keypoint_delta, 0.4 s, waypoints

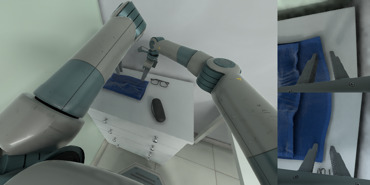R 37 481 595, -25 97 7, 37 3 93, 35. L -151 482 669, 4 100 -5, 36 3 93, 36. Base. Camera 1352, 0 73 68, 100 0 0

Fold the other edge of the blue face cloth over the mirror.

R499517498501500500501500500 L498518496501500501501500501 B500500500
